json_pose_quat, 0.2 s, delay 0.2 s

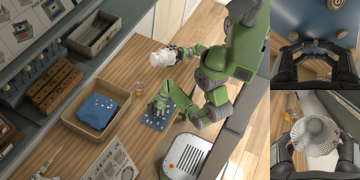R 437 -246 162, 57 81 14, 14 -26 95, 112, tips 18 -65 147, 18 64 147, -18 64 147, -18 -62 147. L 352 132 16, 18 29 -94, -86 52 0, 9, tips 18 14 131, 18 -11 132, -18 -7 131, -18 8 131. Base. Camera -22 1138 1606, 28 -55 -78, -87 -49 3
{"right": {"position": [0.437, -0.246, 0.162], "rotation": [0.131, 0.281, 0.593, 0.743], "gripper": 0.112, "thumb": [0.018, -0.065, 0.147], "index": [0.018, 0.064, 0.147], "middle": [-0.018, 0.064, 0.147], "ring": [-0.018, -0.062, 0.147]}, "left": {"position": [0.352, 0.132, 0.016], "rotation": [0.151, -0.485, 0.858, 0.084], "gripper": 0.009, "thumb": [0.018, 0.014, 0.131], "index": [0.018, -0.011, 0.132], "middle": [-0.018, -0.007, 0.131], "ring": [-0.018, 0.008, 0.131]}, "base": [0.000, 0.000, 0.000]}

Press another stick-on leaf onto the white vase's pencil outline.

{"right": {"rotation": [0.131, 0.280, 0.592, 0.744], "gripper": 0.097, "thumb": [0.018, -0.035, 0.150], "index": [0.020, 0.025, 0.148], "middle": [-0.016, 0.024, 0.148], "ring": [-0.016, -0.025, 0.148]}, "left": {"position": [0.352, 0.133, 0.017], "gripper": 0.000, "thumb": [0.018, 0.008, 0.129], "index": [0.018, -0.003, 0.127], "middle": [-0.018, -0.002, 0.128], "ring": [-0.018, 0.003, 0.127]}}
